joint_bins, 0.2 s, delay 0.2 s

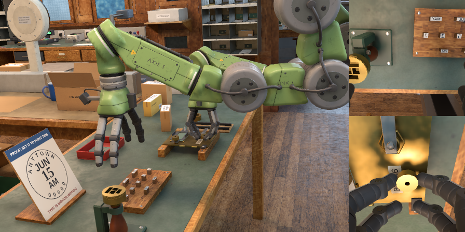R joints 1 -41 80 66 144 134 -47, 409 -149 58, -1 22 -98, -100 0 1, 19, tips 19 -17 147, 18 19 147, -18 15 146, -18 -14 146. L joints 12 -16 93 42 75 -164 152, 483 285 185, 0 0 -100, 0 -100 0, 126, tips 18 74 147, 18 -74 147, -18 -74 147, -18 74 147. Torso joints 805. Base. Camera 55 1064 535, 33 -89 -30, -94 -33 -7

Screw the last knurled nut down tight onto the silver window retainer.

130 140 138 110 107 155 66 6 128 126 129 128 131 131 128 131 130 128 124 131 128 129 129 126 128 128 129 255 128 128 128 128 128 128 128 128 128 128 128 128 127 128 128 128
